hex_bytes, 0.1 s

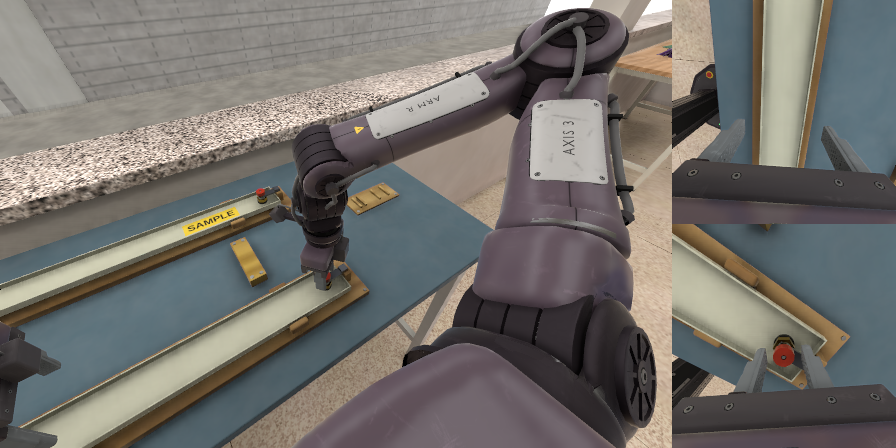R -22 472 325, 0 100 0, 29 0 96, 41. L -379 411 85, 0 100 0, -56 0 83, 92. Base. Camera 524, 0 70 71, 100 0 0

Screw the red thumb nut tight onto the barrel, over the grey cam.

80880075E8008008009DC8008008008008008002A3800800800
